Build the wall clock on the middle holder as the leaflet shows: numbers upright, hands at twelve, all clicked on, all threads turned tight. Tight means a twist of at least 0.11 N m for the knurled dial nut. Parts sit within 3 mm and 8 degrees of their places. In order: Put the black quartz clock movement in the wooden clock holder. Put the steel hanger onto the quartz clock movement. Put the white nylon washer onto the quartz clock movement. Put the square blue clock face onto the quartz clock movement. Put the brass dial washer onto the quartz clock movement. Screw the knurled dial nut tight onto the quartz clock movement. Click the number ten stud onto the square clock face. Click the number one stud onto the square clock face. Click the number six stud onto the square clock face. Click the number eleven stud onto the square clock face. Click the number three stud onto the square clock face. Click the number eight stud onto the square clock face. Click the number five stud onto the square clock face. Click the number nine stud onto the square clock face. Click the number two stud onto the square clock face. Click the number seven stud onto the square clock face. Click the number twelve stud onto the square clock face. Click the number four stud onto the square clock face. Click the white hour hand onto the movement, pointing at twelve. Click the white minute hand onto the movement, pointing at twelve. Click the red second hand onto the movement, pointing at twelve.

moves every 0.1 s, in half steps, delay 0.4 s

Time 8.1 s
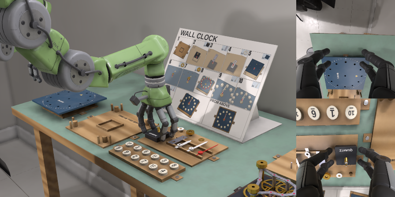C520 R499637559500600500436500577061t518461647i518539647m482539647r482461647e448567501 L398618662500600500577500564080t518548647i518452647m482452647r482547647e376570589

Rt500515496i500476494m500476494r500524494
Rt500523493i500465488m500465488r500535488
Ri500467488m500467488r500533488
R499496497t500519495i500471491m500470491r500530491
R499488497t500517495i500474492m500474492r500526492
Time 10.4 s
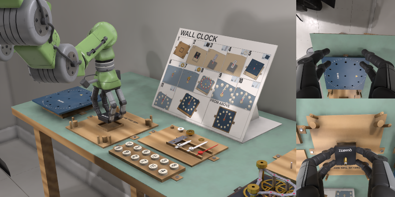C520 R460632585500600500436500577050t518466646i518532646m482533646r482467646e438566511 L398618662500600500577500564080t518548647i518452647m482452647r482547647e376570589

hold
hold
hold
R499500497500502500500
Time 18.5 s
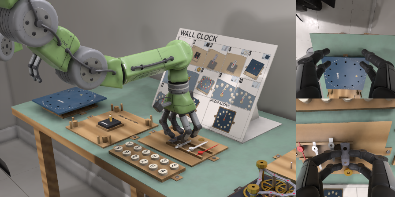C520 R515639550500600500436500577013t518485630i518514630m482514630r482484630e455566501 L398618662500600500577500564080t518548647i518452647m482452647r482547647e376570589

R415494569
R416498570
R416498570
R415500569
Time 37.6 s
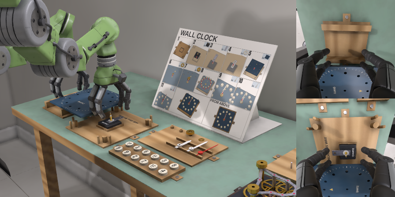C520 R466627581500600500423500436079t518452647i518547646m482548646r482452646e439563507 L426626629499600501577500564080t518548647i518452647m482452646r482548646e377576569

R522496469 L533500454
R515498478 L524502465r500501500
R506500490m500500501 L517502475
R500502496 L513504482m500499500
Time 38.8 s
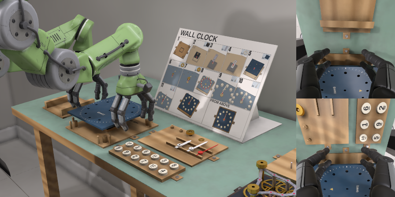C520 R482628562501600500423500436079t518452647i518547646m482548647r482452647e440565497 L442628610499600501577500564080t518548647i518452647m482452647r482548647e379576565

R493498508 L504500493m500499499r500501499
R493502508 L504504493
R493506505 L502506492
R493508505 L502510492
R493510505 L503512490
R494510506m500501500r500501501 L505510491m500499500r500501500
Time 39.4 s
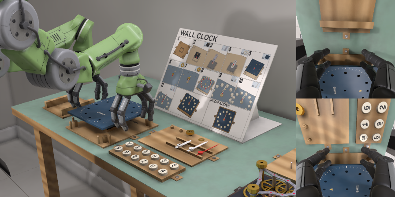C520 R482629563501600500423500436079t518452647i518547646m482548646r482452646e440565497 L442628610499600501577500564080t518548647i518452647m482452647r482548647e379576566

R494506506 L505508491
R494504506 L504506493
R493504505 L503506490
R493502505 L503504490m500499501
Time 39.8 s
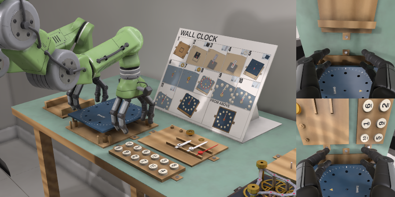C520 R481631563501600499423500436079t518452647i518547646m482548646r482452646e440566498 L441631610499600501577500564080t518548647i518452647m482452646r482548646e379576565

R493500505 L503502490r500501501
L504500493
Rr500500499
Lm500499500
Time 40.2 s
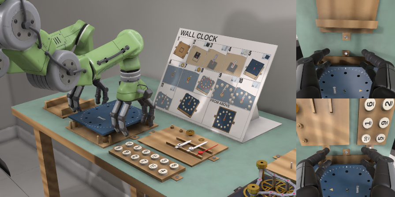C520 R482633563501600499423500436079t518452647i518547646m482548646r482452647e440566498 L441633610499600501577500564080t518548647i518452647m482452646r482548646e379576565

L503498490
R494498503
R494502503 L503502490
R493506505m500500501 L503508490r500501499
R494506506 L505510491m500499499
R494504506 L504508493
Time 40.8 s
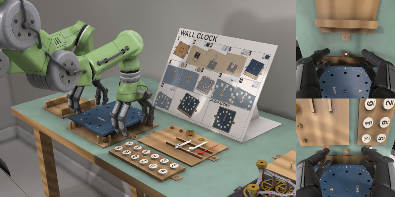C520 R481634563501600500423500436079t518452647i518547646m482548646r482452646e440566498 L441633610499600501577500564080t518548647i518452647m482452647r482548647e379576565

R493502505m500499500
R493502505 L502502492
Lm500499500
Rr500500501
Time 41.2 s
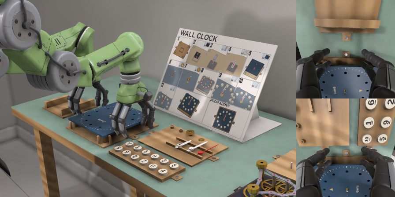C520 R482635563501600499423500436079t518452647i518547646m482548647r482452646e440567498 L441635610499600501577500564080t518548647i518452647m482452647r482548647e378576565

L505498491r500501500
Rm500500499
R495498504t500503500i500497500m500498500r500503500 L504498493498500499500
R498498499t500508494i500491493m500492494r500508494 L499498497
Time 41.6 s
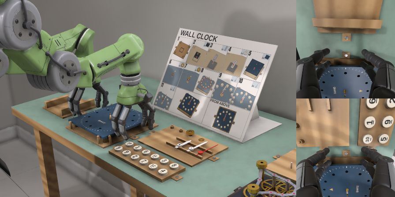C520 R481636563500600499423500436079t518452647i518547646m482548647r482452646e440567498 L441636610499600501577500564080t518548647i518452647m482452646r482548646e378576565

R503498495t500512490i500488488m500488489r500511490 L496496502
R505494491t500511488i500487485m500487487r500513487 L494494506r500501501
R506488490t500512489i500489490m500488489r500512489 L491490508
R503472490498502499500i500489495m500489494r500511493 L487476511m500501500r500499500
R506456494497506498500i500491498m500489497r500511496 L480460514
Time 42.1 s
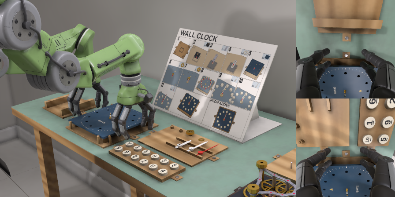C520 R482636562500600500423500436068t518457644i518541643m482544644r482456644e440567498 L441636610500600500577500564080t518548647i518452647m482452646r482548646e378576565

R527454490493516496500t500502498i500494499 L466448527
R554468482490526494500t500504499r500505499 L451442541
R579482474486532492500t500505500i500498500 L440444553
R597492468484532491500t500501500i500498500m500498499r500502500 L432450558
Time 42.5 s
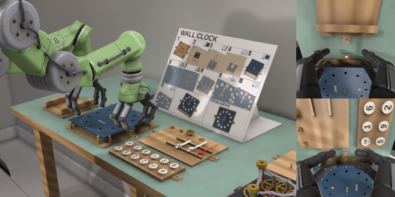C520 R483631561501600499422500437038t518471631i518526631m482527631r482473631e440566497 L439631613500600500577500564080t518548647i518452647m482452646r482548647e378576566

R605498465484532491500t500500499i500495498m500495498r500505498 L436460556
R605500465483532493500t500502500i500499500m500500499r500501500 L444466549
R605500465482534492500t500502500i500498500m500498500r500502500 L457474535
R603500464483534493500t500503501i500502501m500502501r500498501 L468482523
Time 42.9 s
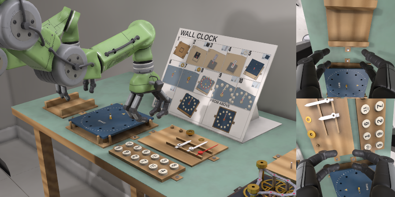C520 R495626557504600492412500452031t518475631i518523630m482522631r482477630e444564500 L429621621500600500577500564080t518548647i518452647m482452646r482548646e376576567

R597502468485530494500 L480488514
R583508471486526497500 L488492509
R551516483488520498500 L493494505
R518520492492514498500 L495496501
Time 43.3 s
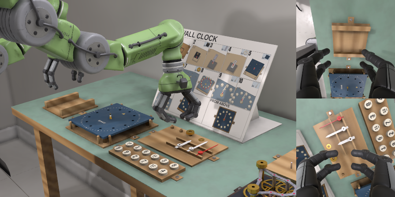C520 R517627550505598478403499474027t518476630i518520630m482520630r482480630e457559508 L419615630500600500577500564080t518548647i518452647m482452646r482548646e376575570

R501520498497508498500 L496498500
R497516498499504497500
R497510498 L497498498
R497506498
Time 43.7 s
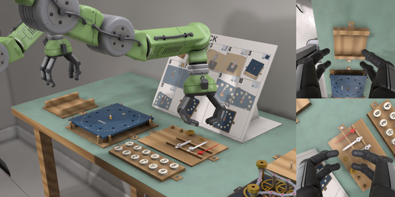C520 R532629545502595469400499491027t518478631i518521630m482521631r482478630e472552516 L417614632500600500577500564080t518548647i518452647m482452646r482548646e376574571

hold
hold
hold
hold
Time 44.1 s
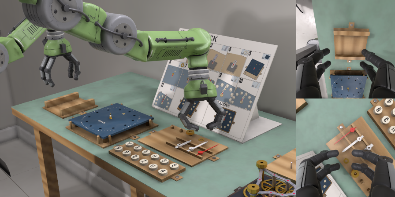C520 R531633545502595467400500494028t518478631i518522630m482522631r482478630e473551518 L416614632500600500577500564080t518548647i518452647m482452646r482548646e376574571

hold
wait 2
R498498499
L498500499
hold
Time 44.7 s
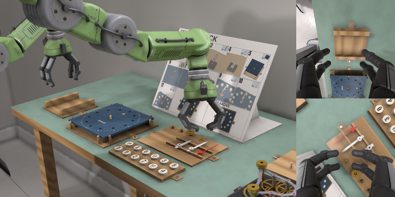C520 R531633545502595468400500494028t518478631i518522630m482522631r482478630e473551518 L416614632500600500577500564080t518548647i518452647m482452646r482548646e376574571

R497498498 L498498499
hold
R497502498 L498502499
R499514497e503512502 L498514499e501516503
R499526497e503526502 L498526499e501528503
R499526497e502530501 L498528499e501530503
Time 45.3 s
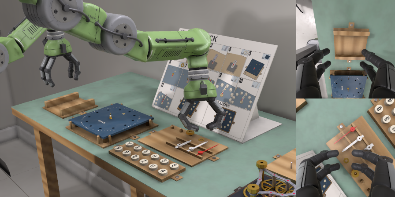C520 R531633545502595468400500494028t518478631i518522630m482522631r482478630e473551518 L416614633500600500577500564080t518548647i518452647m482452646r482548646e376574571

R500512500e502516501 Le501516503
L499502497
hold
hold
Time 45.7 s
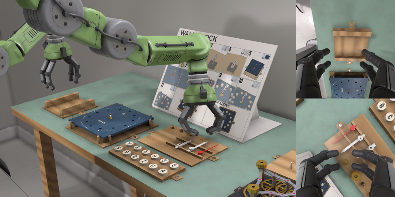C520 R531637545502595468400500494028t518478631i518522630m482522631r482478630e473554518 L416618633500600500577500564080t518548647i518452647m482452646r482548646e376577571

hold
R498500499 L498500499
R498502499
hold
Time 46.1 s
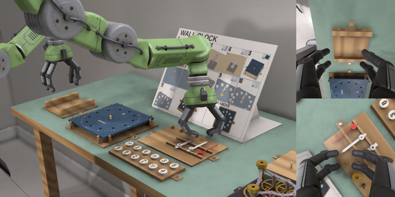C520 R531638545502595468400500494028t518478631i518522630m482522631r482478630e473556518 L416619633500600500577500564080t518548647i518452647m482452646r482548646e376579571

hold
hold
R498506496
R498514496
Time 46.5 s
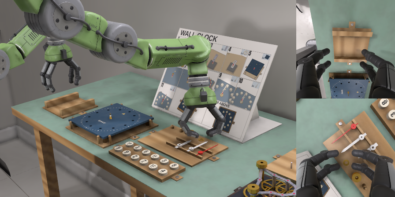C520 R531638545502595468400500494028t518478631i518522630m482522631r482478630e473556518 L416619633500600500577500564080t518548647i518452647m482452646r482548646e376579571

R498516496
R498510496500498500500
R499504497
hold
hold
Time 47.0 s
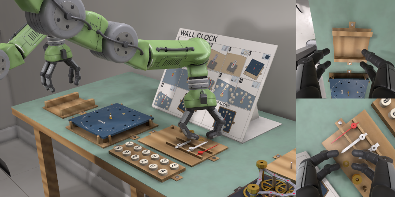C520 R531640545502595468400500494028t518478631i518522630m482522631r482478630e474556518 L416619633500600500577500564080t518548647i518452647m482452646r482548646e376579571

hold
Rt500504499i500497500m500498500r500502500
Rt500509499i500492500m500492500r500508500
Rt500501500i500499500m500499500r500501500
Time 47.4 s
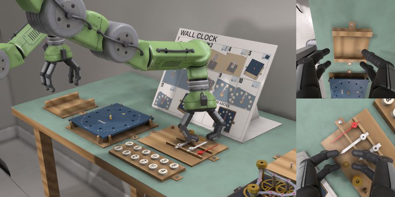C520 R531641545502595468400500493028t518478631i518522630m482522630r482478630e474556518 L416619633500600500577500564080t518548647i518452647m482452646r482548646e376579571

Rt500502499i500497498m500496499r500504499
Rt500503498i500494497m500494497r500506497
Rt500506497i500492496m500492497r500508497
hold
Rt500503499i500495498m500494498r500505498
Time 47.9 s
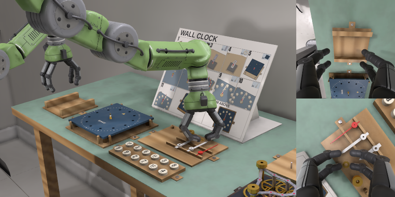C520 R531641545502595468400500493020t518482630i518518630m482518630r482482630e474556518 L416619633500600500577500564080t518548647i518452647m482452646r482548646e376579571

Rt500502500i500497500r500505498
hold
hold
hold
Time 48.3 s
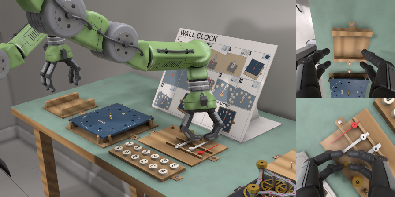C520 R531641545502595468400500493007t518487628i518511627m482514629r482486628e474556518 L416619633500600500577500564080t518548647i518452647m482452646r482548646e376579571

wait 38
R498498499
R498494499
R498490499
R499486497
R499484497
R497488498
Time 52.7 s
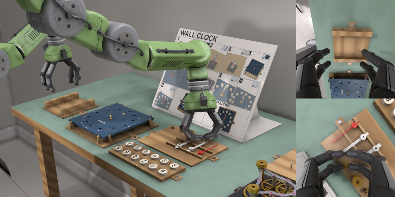C520 R531641545502595468400500493003t518489628i518508627m482514629r482486629e474556518 L416619633500600500577500564080t518548647i518452647m482452646r482548646e376579571

R497494498
hold
hold
hold
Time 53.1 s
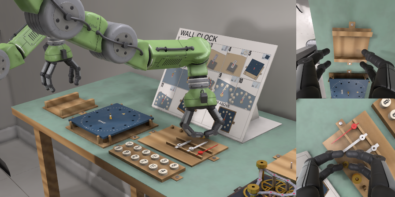C520 R531639545502595468400500493003t518489628i518508627m482514629r482486629e473556518 L416619633500600500577500564080t518548647i518452647m482452646r482548646e376579571

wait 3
R499478497
R496458500
R479444509
R454442520
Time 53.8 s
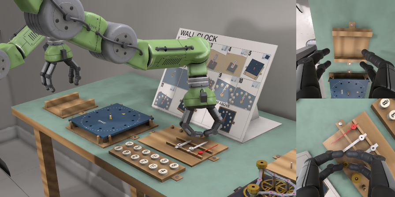C520 R531638545502595468400500493003t518489628i518508627m482514629r482486629e473556517 L416619633500600500577500564080t518548647i518452647m482452646r482548646e376579571

R429458536
R410480545
R400496551
R399500553
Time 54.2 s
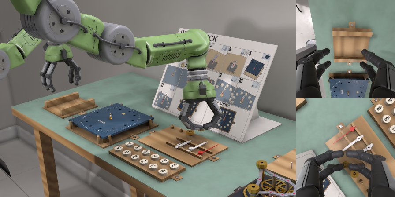C520 R530632546502595468400500493003t518489628i518508627m482514629r482486629e471557516 L416619633500600500577500564080t518548647i518452647m482452646r482548646e376579571

R399500553
R400500551
R398500550499502502500
R400500551
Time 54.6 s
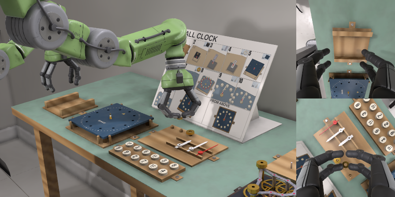C520 R513626554503595468400501493003t518489628i518508627m482514629r482486629e461559517 L416619633500600500577500564080t518548647i518452647m482452646r482548646e376579571

R400498551
R400500551
R406498548
R415498544
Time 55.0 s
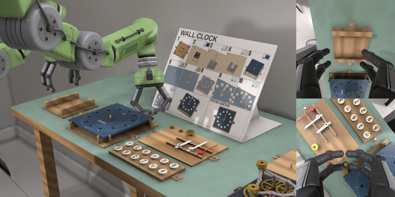C520 R490626567503594467400501493003t518489628i518508627m482514629r482486629e450561520 L416619633500600500577500564080t518548647i518452647m482452646r482548646e376579571

R433500533
R453500522
R473504510
R489508503
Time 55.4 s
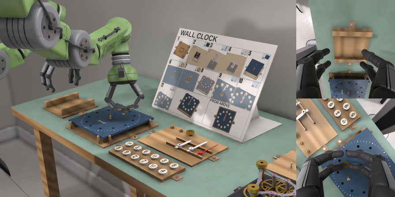C520 R472626576503594467400501494003t518489628i518508627m482514629r482486629e445561524 L416619633500600500577500564080t518548647i518452647m482452646r482548646e376579571

R497510498
R501506498
hold
hold
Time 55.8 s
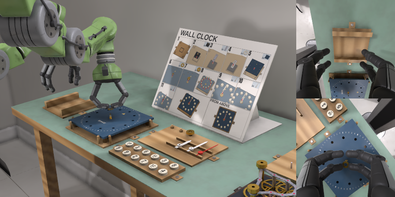C520 R462627582502594467400500494003t518489628i518508627m482514629r482486629e441560528 L416619633500600500577500564080t518548647i518452647m482452646r482548646e376579571

hold
hold
hold
R500500496
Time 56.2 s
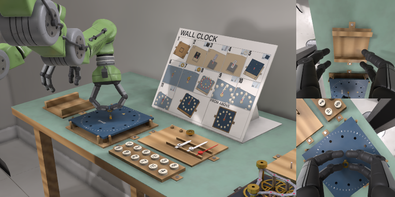C520 R461628582502594467400500494003t518489628i518508627m482514629r482486629e441560528 L416619633500600500577500564080t518548647i518452647m482452646r482548646e376579571

hold
hold
R501498498
hold
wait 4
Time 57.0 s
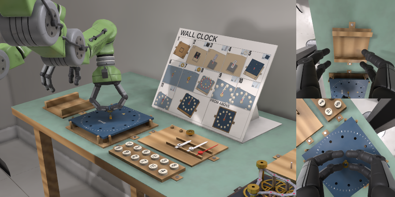C520 R462629582502594467400500494003t518489628i518508627m482514629r482486629e441560528 L416619633500600500577500564080t518548647i518452647m482452646r482548646e376579571

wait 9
R499504495
R499510495
R499514495
R499514497
R500514496
R499512497
R499510497
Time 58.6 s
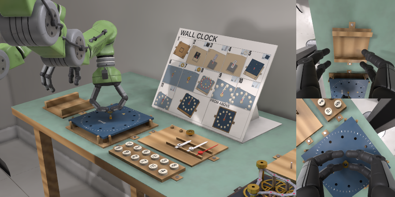C520 R462630581502594467400500494003t518489628i518508627m482514629r482486629e441561528 L416619633500600500577500564080t518548647i518452647m482452646r482548646e376579571

R499510497
R499508497
R499504497
hold
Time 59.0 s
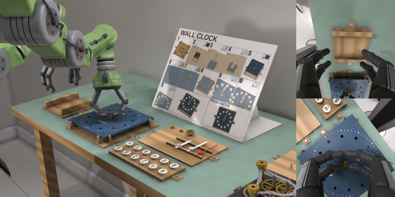C520 R461633581502594467400500494003t518489628i518508627m482514629r482486629e441562528 L416619633500600500577500564080t518548647i518452647m482452646r482548646e376579571

hold
hold
hold
hold
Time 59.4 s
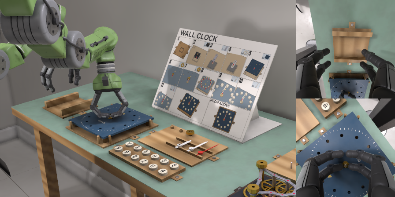C520 R461635581502594467400500494003t518489628i518508627m482514629r482486629e441562528 L416619633500600500577500564080t518548647i518452647m482452646r482548646e376579571

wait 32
Rt500499500i500501500m500496498r500505498
Rt500495502i500506502m500500499r500500499
Rt500490502i500512503m500507501r500494501
Rt500489503i500514504m500510502r500491502
Rr500491502
Rt500496501i500506501
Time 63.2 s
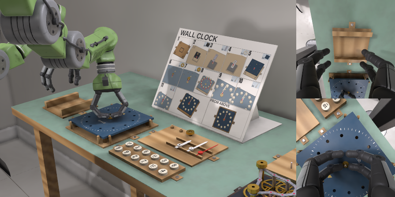C520 R461635581502594467400500494003t518489628i518508627m482514629r482486629e441562528 L416619633500600500577500564080t518548647i518452647m482452646r482548646e376579571

hold
Rm500501500
hold
hold
